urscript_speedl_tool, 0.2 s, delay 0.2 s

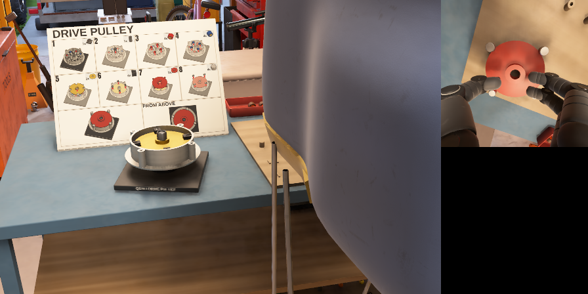R 369 476 1287, 1 100 0, -82 1 -58, 47, tips 0 -36 159, 15 34 160, -15 34 160. Camera 534, -1 42 91, 100 2 0

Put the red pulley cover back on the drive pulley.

speedl(in_tool([-0.004, 0.001, 0.029, 0.00, 0.00, 0.00]), a=5)
rq_move(177)
set_thumb([0.000, 0.000, 0.000])
set_index([0.000, 0.000, 0.000])
set_middle([0.000, 0.000, 0.000])
